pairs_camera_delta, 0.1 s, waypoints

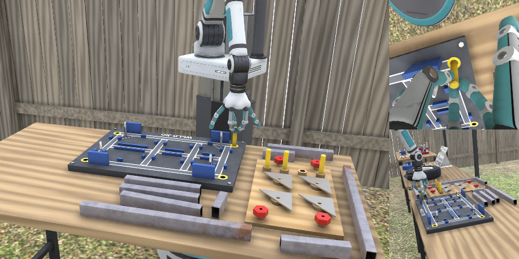R 159 -4 1498, -2 94 35, 11 35 -93, 10, tips 0 -12 145, 99 -32 141, 8 11 146, -8 11 146, -89 -29 145. Base. Camera 597, 2 -94 -35

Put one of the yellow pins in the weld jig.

position x=+0 y=+7 z=+3 rotation rx=+0.6 ry=+0.4 rz=+0.2 grip=-10 thumb thumb_x=+0 thumb_y=+21 thumb_z=-14 index index_x=+0 index_y=+0 index_z=+0 middle middle_x=-14 middle_y=-16 middle_z=-13 ring ring_x=+15 ring_y=-18 ring_z=-15 little little_x=+0 little_y=+0 little_z=+0
